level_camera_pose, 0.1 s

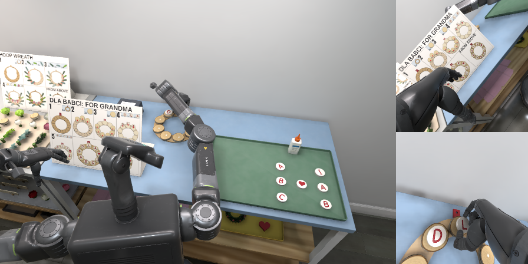R -103 851 1015, 0 100 0, 59 0 80, 21, tips 16 22 106, 17 71 108, 6 45 63, -10 43 56, -22 42 51. L -538 735 531, 3 100 3, -52 4 -86, 96, tips 15 12 123, 21 -106 124, 4 -106 125, -13 -107 122, -28 -104 102. Base. Camera 880, -1 71 70, 100 1 0
R474713504500600500559500580021t500500500i500500500m500500500r500500500l500500500 L365684383503600503448504414096t500500500i500500500m500500500r500500500l500500500 B500500500

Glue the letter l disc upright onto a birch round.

R474716504500600500559500580006t500506498i501493498l501499501
